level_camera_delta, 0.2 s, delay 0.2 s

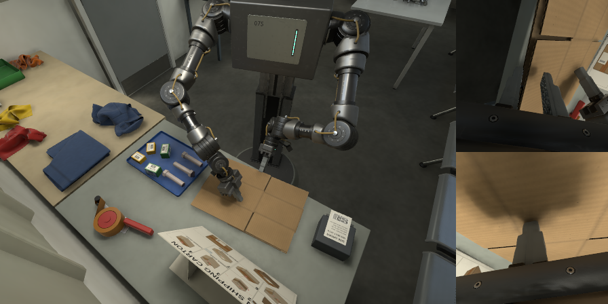R 11 912 481, 40 86 -31, 47 10 88, 0. L 122 914 632, -33 71 -62, -33 -71 -62, 26. Base. Camera 941, -3 78 63, 100 4 0

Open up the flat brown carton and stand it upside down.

R500506500500500500500 L499502498500500500500 B500500500
